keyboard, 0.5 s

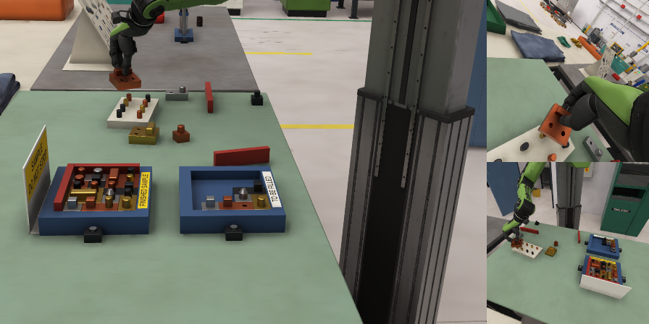R -280 449 1619, -3 100 6, -58 -7 81, 11, tips 16 34 125, 23 60 125, 7 59 125, -10 43 56. Base. Camera 558, 1 39 92, 100 -4 0

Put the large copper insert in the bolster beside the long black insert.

> s1 x11 thumb -1 0 0 B -60 -3 6.2
